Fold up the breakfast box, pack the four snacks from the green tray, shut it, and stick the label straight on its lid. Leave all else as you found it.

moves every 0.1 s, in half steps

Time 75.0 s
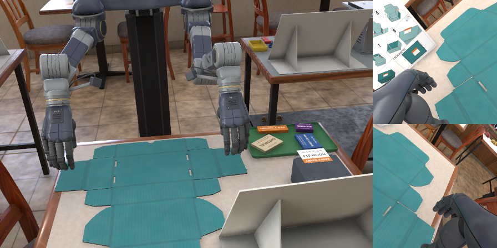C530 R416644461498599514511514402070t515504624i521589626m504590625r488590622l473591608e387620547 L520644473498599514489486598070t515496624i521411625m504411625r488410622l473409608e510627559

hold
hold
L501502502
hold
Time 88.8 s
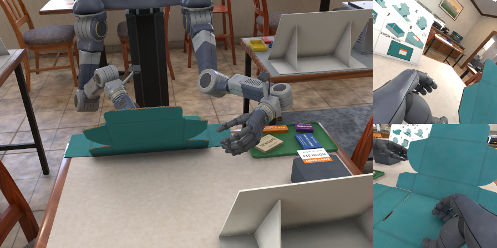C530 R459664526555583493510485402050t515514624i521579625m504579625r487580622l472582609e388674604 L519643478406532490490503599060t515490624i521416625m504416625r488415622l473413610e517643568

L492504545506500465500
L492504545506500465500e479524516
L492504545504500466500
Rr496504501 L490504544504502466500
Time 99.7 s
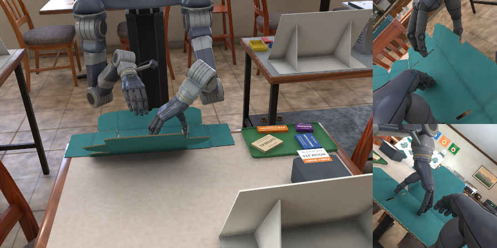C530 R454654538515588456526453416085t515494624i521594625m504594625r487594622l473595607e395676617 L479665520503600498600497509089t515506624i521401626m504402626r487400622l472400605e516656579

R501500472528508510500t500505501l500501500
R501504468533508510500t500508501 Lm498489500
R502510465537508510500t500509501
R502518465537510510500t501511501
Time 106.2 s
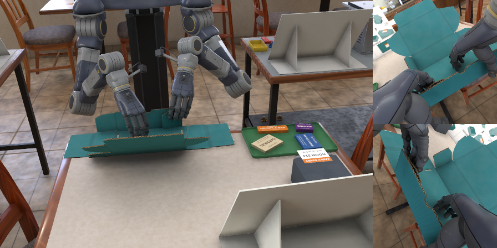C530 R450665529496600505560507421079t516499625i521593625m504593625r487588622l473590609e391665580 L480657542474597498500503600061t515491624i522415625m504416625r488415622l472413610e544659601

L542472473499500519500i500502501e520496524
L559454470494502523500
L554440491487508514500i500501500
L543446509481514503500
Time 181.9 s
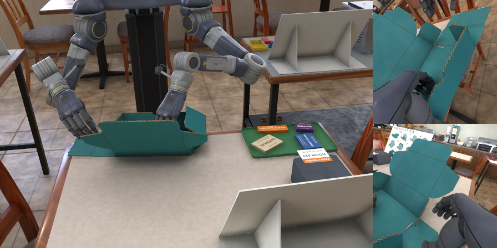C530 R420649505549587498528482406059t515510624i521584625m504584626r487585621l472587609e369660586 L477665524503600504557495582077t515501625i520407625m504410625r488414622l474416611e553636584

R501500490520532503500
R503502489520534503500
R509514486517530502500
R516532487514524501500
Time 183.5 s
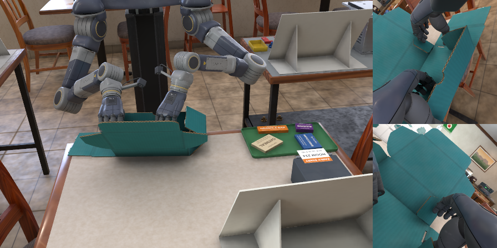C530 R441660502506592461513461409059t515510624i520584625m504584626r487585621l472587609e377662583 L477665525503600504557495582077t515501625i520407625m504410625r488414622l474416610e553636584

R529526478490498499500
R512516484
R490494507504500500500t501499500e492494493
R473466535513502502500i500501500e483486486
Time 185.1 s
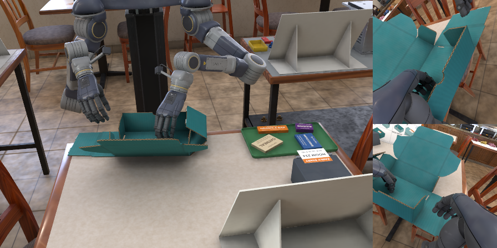C530 R425653534539592499505497400060t515509624i521585625m504584626r487585621l472587609e377669597 L477665525503600504556495582078t515501625i520407625m504410625r488414622l473415610e553636584

R538540482502500495500e521514527
R554518478500500496500e511498487
R566504487500500504500
R569498506500500516500
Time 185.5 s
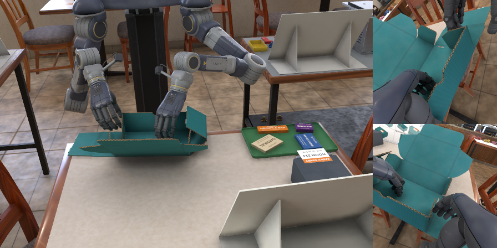C530 R437657531538593499506497400060t515509624i521585625m504584626r487585621l472587609e379670596 L477665524503600504557495582078t515501625i520407625m504410625r488414622l473414610e553636584

R562496523500500521500
R548496533500500521500i500499500
R528496526500500513500
R511498512
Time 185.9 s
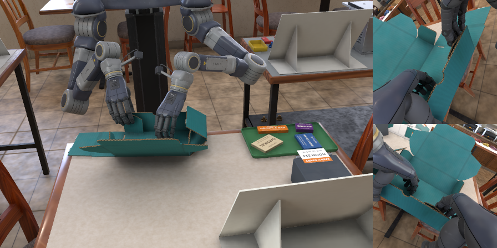C530 R445656536526597499505498400060t515509624i521585625m504584626r487585621l472587609e382665584 L477665524503600504557495582078t515501625i520407625m504410625r488414622l473414610e553636584

R483488489501500493500
R454470466500500479500
R445452461497494477500e466494509
R460442476494484485500
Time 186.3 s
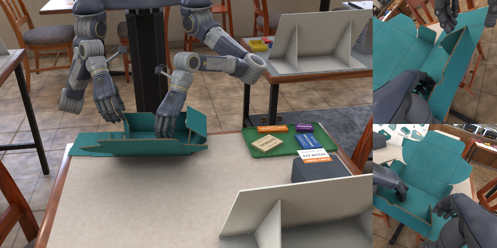C530 R437648531538593499508495400060t515509624i521584625m504584626r487585621l472587609e378665586 L477665525503600504557495582078t515501625i520407625m504410625r487414622l473414610e553636584

R476454481491476491500
R488480477489470492500
R491498471488466491500
R491504471486466491500
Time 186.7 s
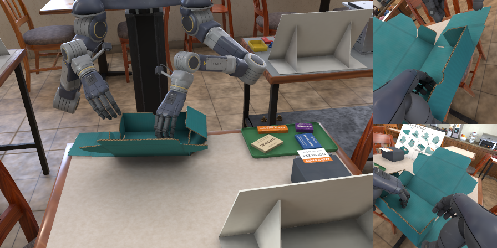C530 R434644526543590501531486406060t515509624i521584625m504584626r487585621l472587609e374663586 L477665524503600504557495582078t515501625i520407625m504410625r488414622l473414610e553636584

R491506471486466491500
R493506470486466491500
R492506468486466491500
R492506468486466491500
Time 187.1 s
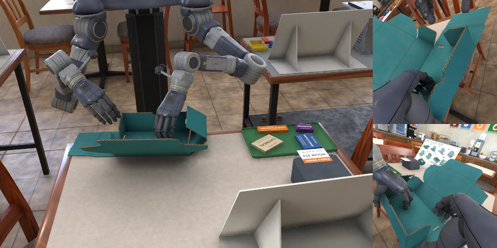C530 R433645519548588504553475419060t515509624i521584625m504584626r487585621l472587609e373663587 L477665524503600504557495582078t515501625i520407625m504410625r487414622l473414610e553636584

R493506470486466491500
R494506472486466491500
R493508470486466491500
R493508470487466493500
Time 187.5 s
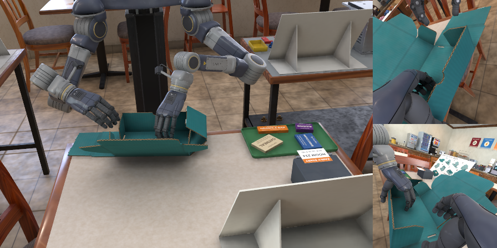C530 R431647513552585509570463438060t515509624i521584625m504584626r487585621l472587609e371660582 L477665524503600504557495582078t515501625i520407625m504410625r488414622l473414610e553636584

R493506470487466493500
R493506470486466491500
R495504478490474494500
R499502489
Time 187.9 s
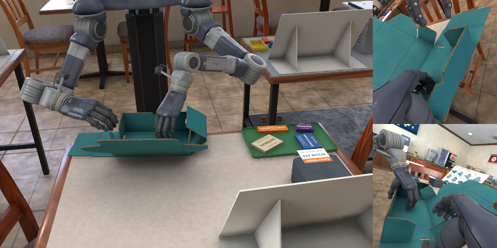C530 R430647507554583513579456458060t515509624i521584625m504584626r487585621l472587609e371655575 L477665524503600504557495582077t515501625i520407625m504410625r488414622l473414610e553636584

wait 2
R500500500500500500500
hold
R500502491496492497500
R496504480490478494500
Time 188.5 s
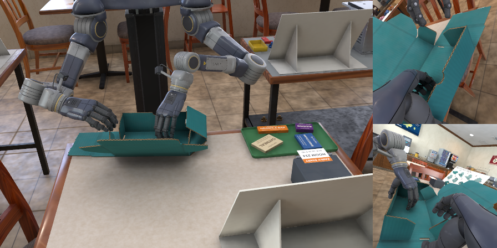C530 R430648507554583514580455460060t515509624i521584625m504584626r487585621l472587609e371654573 L477665525503600504556495582078t515501625i520407625m504410625r488414622l473414610e553636584

R496504480492476493500
R499502489496488497500
hold
hold
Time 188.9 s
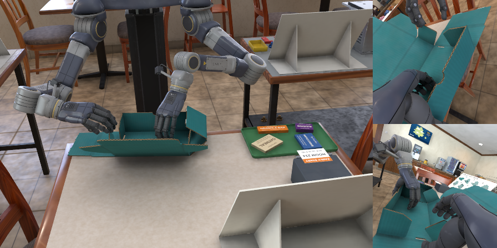C530 R429648504555582516582451471060t515509624i521584625m504584626r487585621l472587609e372650569 L477665524503600504557495582078t515501625i520407625m504410625r488414622l473414610e553636584

hold
hold
Rt506503501i500505500m500501500
Rt533521498i501516498m499514501r500505500l500501500
Rt552545485i504543486m499539497r499520499l497508497
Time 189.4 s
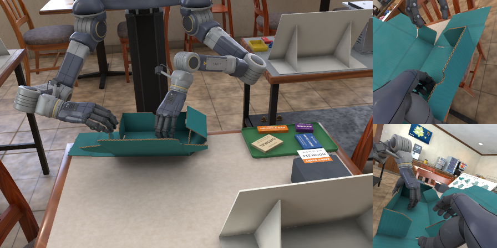C530 R429648504555582516582451471060t524513625i521589625m504587626r487586622l472587609e372650569 L477665524503600504557495582078t515501625i520407625m504410625r488414622l473414610e553636584

Rt549566467i504546480m500557484r497541491l492522490
Rt516573454i504537479m501549481r496546483l490529483
Rt490556462m501528483r497534483l491526481
Rt483531479i501508492m500511491l495514487
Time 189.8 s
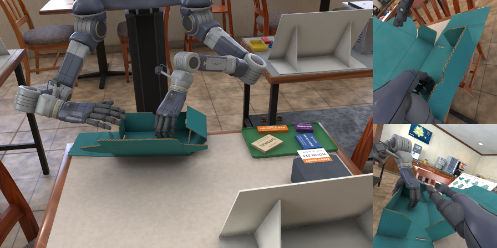C530 R429648504555582516582451471035t569592582i526637604m504647609r484634608l462615594e372650569 L477665524503600504557495582078t515501625i520407625m504410625r488414622l473414610e553636584

Rt488511493i501506493m500507493r499510491
Rt494503499r499507493l499503496
R502524499500502500500t496502499e498506508
R504560495501506502500t498501499e501520520
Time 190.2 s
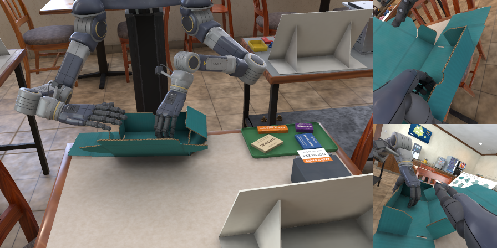C530 R429652504555582516582451470030t556604574i527643597m504654602r483645598l460622586e372651570 L477665524503600504557495582078t515501625i520407625m504410625r488414622l473414610e553636584

R505570504501506502500m500501499l500501499e505528527
R503556519m500500499
R498534526495492498500
R495520528489482497500m500499500
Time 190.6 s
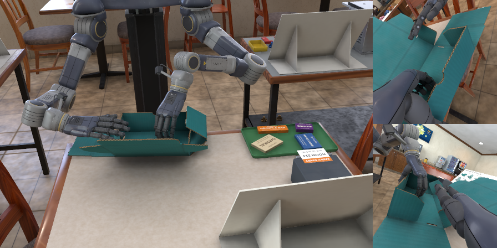C530 R429663508555582515582450473030t555604574i527643597m504653602r483645598l460623585e373656576 L477665525503600504557495582078t515501625i520407625m504410625r487414622l473414610e553636584

R493514524482480496500
R492514523478478496500
R495518521474482498500
R501522518470490500500l500498502
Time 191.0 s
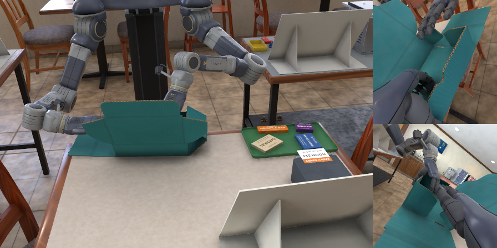C530 R428665512555583509583445492029t555604574i527643597m504653602r483645598l460624584e373658578 L477665524503600504557495582078t515501625i520407625m504410625r488414622l473414610e553636584

R502522517471496502500
R503524514476498502500l501498503
R501524511483498502500
R502522508489498501500
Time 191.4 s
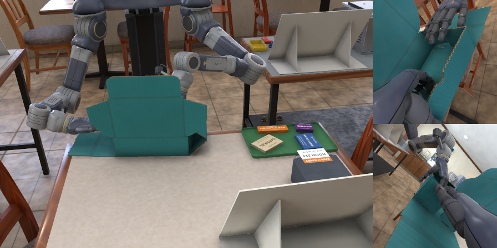C530 R428670514555583493584446506029t555604574i527643597m504653602r483645598l461625583e375663584 L477665525503600504556495582078t515501625i520407625m504410625r488414622l473414610e553636584

R502520504496500500500
R501520502i501499502
R500518500502500504500i502499502l499497504
Ri503498503l499496505
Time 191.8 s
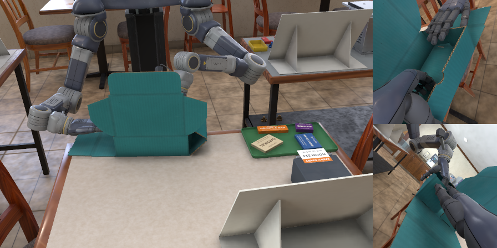C530 R428671515556582490583444507032t555604574i524648592m504653602r483645598l461626581e375664586 L477665525503600504557495582078t515501625i520407625m504410625r487414622l473414610e553636584

Ri504496505l498495506
Rl498494507
Ri505495506
Ri506495507l498494507
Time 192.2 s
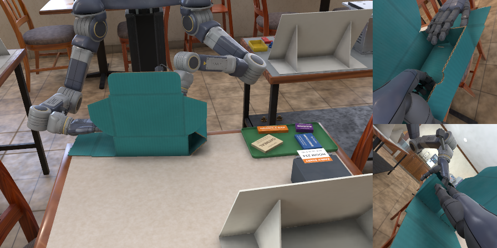C530 R428671515556582490583444507031t555604574i524646593m504653602r483645598l460625582e375664586 L477665525503600504557495582078t515501625i520407625m504410625r488414622l473414610e553636584

Ri506494507l498494507
Ri506493508l498493507
R504516503i506491510
R503516505l499493507
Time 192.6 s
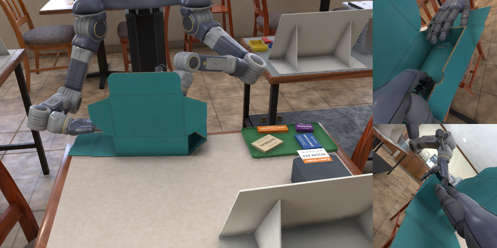C530 R428671515556582490583444506030t555604574i525645595m504653602r483645598l460624584e375664586 L477665525503600504557495582078t515501625i520407625m504410625r487414622l473414610e553636584

R503518505i507493508l499492507
R503518505 L503518505
Ri507492509l500492507 L504494507
R505518504i508492509 L504462512
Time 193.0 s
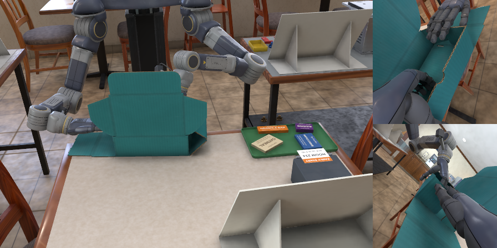C530 R428671515557582490582443506030t555604574i526645595m504653602r483645598l460620586e375664587 L478664525505600507556492582077t515501625i520409626m504410625r488415622l473414610e553636583

Ri508491509 L500422509i501498500m500497500r500491500l499490497e501448468
Rl500495505 L499398507e501436463
Ri507490510 L503396505500502500500m500496500l499492497e500440470
L506402503499506503500e503450480
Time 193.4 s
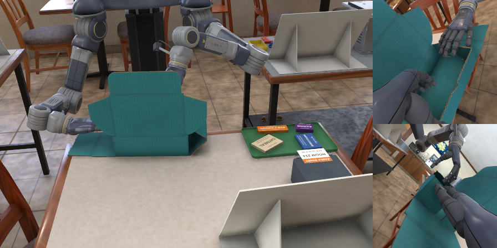C530 R428670515557582491582443506030t555604574i527644596m504653602r483645598l461620587e375664587 L478643527505600507557491582079t515501625i521406626m504406625r487406622l473407608e553624577

L518428495494514510500r500499500
Rl499496505 L527460488489522517500
Ri506491509 L534480484486526521500
L536488483486526521500
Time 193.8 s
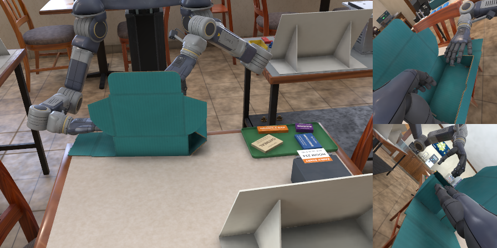C530 R428670515557582491582443506030t555604574i527644596m504653602r483645598l460622586e375665587 L483634524493600499570506571080t515501625i521406626m504406625r487405622l473407608e557625581

Rl499496505 L536492483485524519500
Ri506491509l499496504 L534492484484526520500
Rl499496504 L533492482484526520500
L533494482485526519500
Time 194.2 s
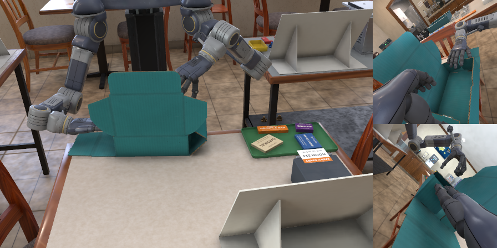C530 R428670515557582491582443506029t555604574i527643597m504653602r483645598l460622586e375665587 L490632519477597490580525554080t515501625i521406626m504406625r487405622l473407608e558634588

Rl499497504 L533496482485526519500
L533498485484526520500
L531502486485526522500
Ri506491510l500493507 L528506485486526521500e489514501
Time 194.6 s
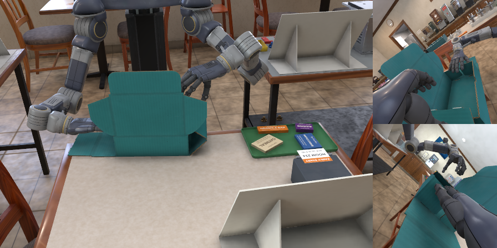C530 R428670515557582491582443506029t555604574i527643597m504653602r483645598l460624585e375664587 L497631516459590486583543534080t515501625i521406626m504406625r487405622l473407608e556640590

L526510486485526519500e489508497
L526514488484526520500
Rl499497503 L524518489485526519500
Ri506489511l498498502 L523518488485526519500
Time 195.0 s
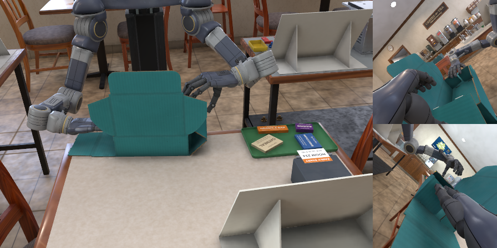C530 R428670515557582491582443505030t555604574i527645596m504653602r483645598l461622587e375664587 L502634513443581486580559512080t515501625i521406626m504406625r487405622l473407608e553642588

Ri506488511 L525520487485526519500
Rl499498502 L523522488484526517500
Ri506491508 L518528488484524517500
Ri506492508l499497503 L513538491486522517500
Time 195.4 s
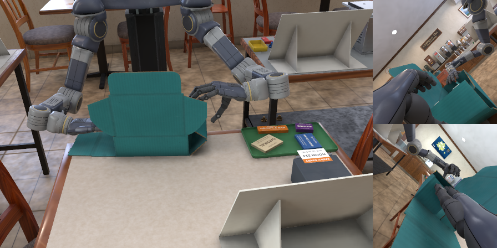C530 R428670515557582491582443505029t555604574i526642598m504653602r483645598l460623585e375664587 L506640510429570489571570490080t515501625i521406626m504406625r487405622l473407608e549640582

L495546496492514511500
L475550500
Ri506492508 L458536502
Rl499496504 L446516502e488520507
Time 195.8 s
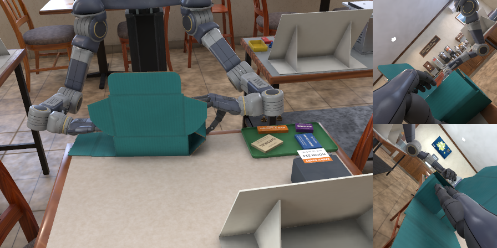C530 R428670515557582491582443505029t555604574i526643597m504653602r483645598l460623584e375664587 L500648510427567491568572485080t515501625i521406626m504406625r487405622l473407608e545642581

L446506502e491516505
Ri507492508 L452504503
L461504503498500501500
Rl500496505 L471504502t501499500
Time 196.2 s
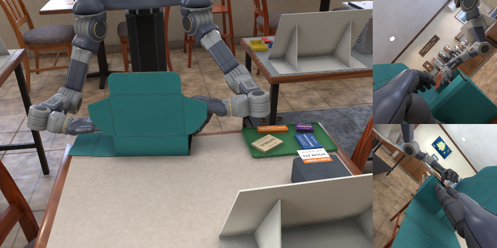C530 R428670515557582491582443505029t555604574i527643597m504653602r483645598l460623585e375664587 L491649510427567490568572485081t514502624i521406626m504406625r487405622l473407608e543646582

L482502501t501498500
hold
hold
Lt501497500
L496502502500500500500i500502500m500503500r500503500l500504501
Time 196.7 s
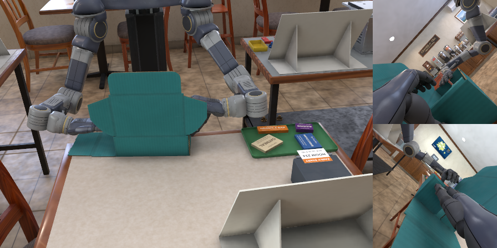C530 R428670515557582491582443505029t555604574i527643597m504653602r483645598l460623585e375664587 L489649510427567490568572485081t515502624i521406626m504406625r487405622l473407608e542646582

L496504500500498491500t500498501i500504500m500505500r500504500l500506501
L494506501501498481500t500498501r500504500l500506501
L491508500501496477500i500504500m500505500r500505500l499501499
L493510499499496478500t500499500i500504500m500505500r500505500l499498499
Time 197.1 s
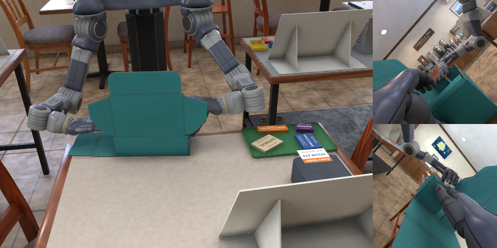C530 R428670515557582491582443505029t555604574i527643597m504653602r483645598l460623585e375664587 L489650510434574489575565486077t515502624i521410626m504410625r487409622l474417611e543645582

L495510498498496476500t501500500i500504500m500505500r500505500l499497498
L496510500500496475500t501500500i500504500m500505500r500505500l499497498
L496510500500494475500t500499500i500504500m500505500r500505500l499497498
L496510500497494474500t500499500i500504500m500505500r500505500l499492498e512484498
